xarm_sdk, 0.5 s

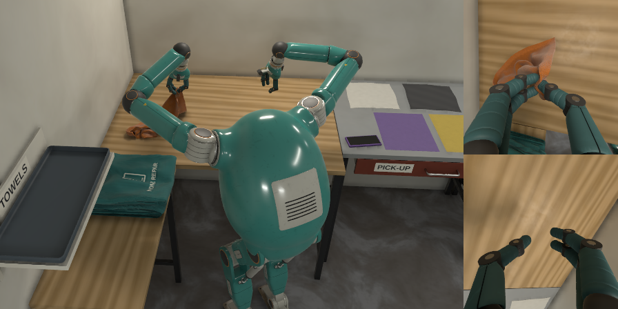R 495 -283 972, 33 0 -94, 94 0 33, 30, tips 0 -24 145, 12 23 147, -12 23 147. L 584 134 1013, 32 2 -95, -45 -88 -17, 0, tips 0 3 145, 12 -11 146, -12 -10 146. Base. Camera -1094 699 2074, 69 -35 -63, -44 -90 0
right.set_servo_cartesian([495.3, -282.8, 971.9, 160.5, 0.0, 90.1])
right.set_gripper_position(203)
right.move_thumb(0.0, -24.1, 145.3)
right.move_index(11.5, 23.0, 146.6)
right.move_middle(-11.5, 23.3, 146.5)
left.set_servo_cartesian([584.0, 133.8, 1013.1, -169.6, -15.9, -30.0])
left.set_gripper_position(0)
left.move_thumb(0.0, 3.0, 145.3)
left.move_index(11.5, -11.0, 146.4)
left.move_middle(-11.5, -10.3, 145.7)
base.move(0.0, 0.0, 0.0)

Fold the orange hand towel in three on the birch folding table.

right.set_servo_cartesian([491.1, -293.8, 971.7, 160.5, 0.0, 90.1])
right.set_gripper_position(202)
right.move_thumb(0.0, -24.0, 145.3)
right.move_index(11.5, 23.6, 146.3)
right.move_middle(-11.5, 23.4, 146.6)
left.set_servo_cartesian([551.5, 113.7, 1063.3, -159.0, -17.6, -49.2])
left.set_gripper_position(2)
left.move_thumb(0.0, -22.1, 129.3)
left.move_index(11.5, 9.1, 137.0)
left.move_middle(-11.5, 8.1, 136.9)
base.move(-0.2, -0.2, 0.0)
